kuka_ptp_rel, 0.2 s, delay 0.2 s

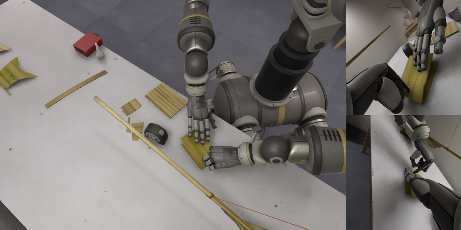R joints 62 2 -89 80 57 -49 -12, 427 208 762, 0 -4 -100, 0 100 -4, 24, tips 47 87 62, 22 121 82, 5 126 88, -15 122 82, -33 103 71. L joints -25 49 4 113 28 -16 18, 427 351 769, 32 -7 -95, -93 17 -32, 0, tips 18 -37 67, 15 -37 104, 5 -36 62, -8 -33 55, -18 -32 50. Torso joints 237. Camera 578 566 1466, -8 -48 -87, -99 14 1

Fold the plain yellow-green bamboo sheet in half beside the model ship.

R: PTP_REL {A1 1.93, A2 -1.62, A3 0.89, A4 -5.14, A5 8.76, A6 -1.26, A7 -12.93}
R: GRIP(22.0)
R: SET_middle({middle_x 0.0, middle_y 2.2, middle_z -1.6})
L: PTP_REL {A1 -0.03, A2 -0.04, A3 0.03, A4 0.05, A5 -0.04, A6 -0.03, A7 -0.01}
L: SET_index({index_x -0.2, index_y -1.2, index_z 0.0})
